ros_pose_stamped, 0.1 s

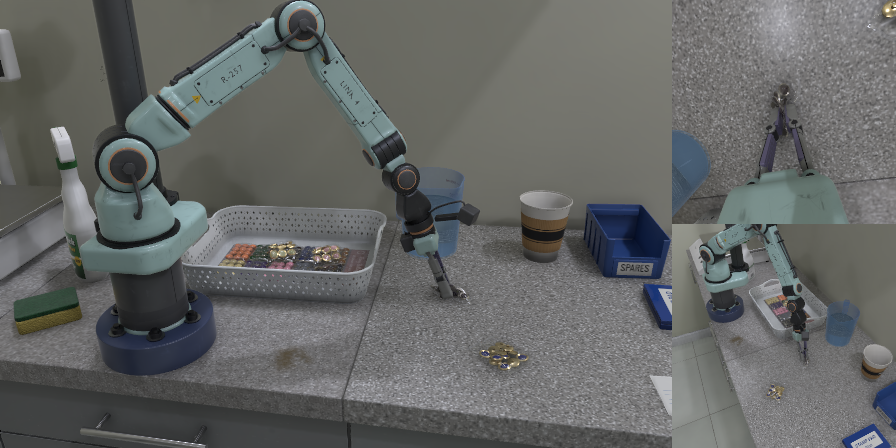R 416 192 21, 36 1 -93, 3 -100 0, 5. Camera 451 -690 521, -22 89 -40, 97 22 -4
pose: {position: {x: 0.4156, y: 0.1920, z: 0.0211}, orientation: {x: -0.983, y: -0.014, z: -0.185, w: 0.004}}
gripper: {position: 0.0048}

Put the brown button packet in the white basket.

pose: {position: {x: 0.4127, y: 0.1931, z: 0.0441}, orientation: {x: -0.983, y: -0.014, z: -0.185, w: 0.004}}
gripper: {position: 0.0040}
